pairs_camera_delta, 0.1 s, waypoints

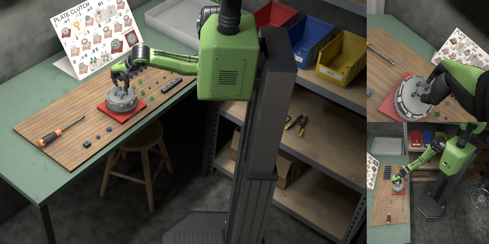R -255 -147 2077, -2 73 68, -78 -44 44, 20, tips 15 23 124, 15 71 126, 6 44 74, -10 40 66. Base. Camera 2317, 4 -73 -69

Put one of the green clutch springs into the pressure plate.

position x=+0 y=-1 z=-1 rotation rx=-0.1 ry=-0.5 rz=-0.3 grip=+1 thumb thumb_x=-1 thumb_y=+0 thumb_z=+0 index index_x=+0 index_y=+0 index_z=+0 middle middle_x=+0 middle_y=+0 middle_z=+0 ring ring_x=+0 ring_y=+0 ring_z=+0 | base forward=+0 left=+0 turn_left=-0.1
